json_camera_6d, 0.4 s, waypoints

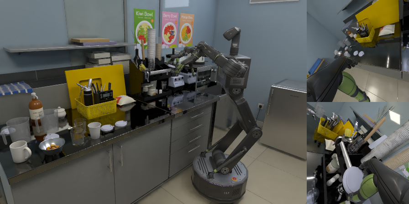R 195 -388 2232, -29 87 40, -96 -26 -13, 56, tips 15 -1 124, 15 96 126, 6 44 67, -10 41 59, -21 41 53. L 231 -199 1522, -2 94 33, 100 2 -1, 96, tips 15 12 123, 21 -106 124, 4 -106 125, -13 -107 122, -28 -104 102. Base. Camera 707, 2 -94 -33
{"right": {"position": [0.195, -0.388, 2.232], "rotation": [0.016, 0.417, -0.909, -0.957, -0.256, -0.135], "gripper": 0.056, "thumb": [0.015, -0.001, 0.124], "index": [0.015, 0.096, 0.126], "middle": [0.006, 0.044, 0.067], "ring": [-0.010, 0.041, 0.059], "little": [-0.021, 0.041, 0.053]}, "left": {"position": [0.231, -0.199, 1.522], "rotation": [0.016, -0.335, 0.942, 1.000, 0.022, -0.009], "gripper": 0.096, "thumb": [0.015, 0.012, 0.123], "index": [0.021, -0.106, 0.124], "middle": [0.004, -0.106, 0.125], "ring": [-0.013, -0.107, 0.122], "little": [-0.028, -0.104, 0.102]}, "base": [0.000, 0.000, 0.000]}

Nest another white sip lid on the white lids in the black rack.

{"right": {"position": [0.121, -0.424, 2.301], "rotation": [0.004, 0.432, -0.902, -0.995, -0.085, -0.046], "gripper": 0.041, "thumb": [0.016, 0.005, 0.125], "index": [0.015, 0.090, 0.126], "middle": [0.006, 0.044, 0.067], "ring": [-0.010, 0.041, 0.059], "little": [-0.021, 0.040, 0.054]}, "left": {"position": [0.230, -0.199, 1.522], "rotation": [0.016, -0.335, 0.942, 1.000, 0.021, -0.010], "gripper": 0.096, "thumb": [0.015, 0.012, 0.123], "index": [0.021, -0.106, 0.124], "middle": [0.004, -0.106, 0.125], "ring": [-0.013, -0.107, 0.122], "little": [-0.028, -0.104, 0.102]}, "base": [0.000, 0.000, 0.000]}
